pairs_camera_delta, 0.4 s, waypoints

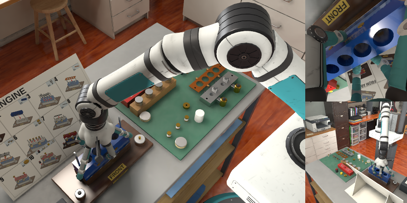R -171 151 968, -6 60 80, -72 -57 38, 60, tips 0 -39 146, 107 -36 135, 21 31 147, -21 31 147, -100 -36 139. Base. Camera 951, 1 -63 -78

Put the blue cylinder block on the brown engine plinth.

position x=+0 y=-6 z=-7 rotation rx=-0.1 ry=-0.1 rz=-0.1 grip=+7 thumb thumb_x=+0 thumb_y=-1 thumb_z=+0 index index_x=+5 index_y=-1 index_z=-5 middle middle_x=+3 middle_y=+3 middle_z=+0 ring ring_x=-3 ring_y=+3 ring_z=+0 little little_x=-13 little_y=-1 little_z=-10
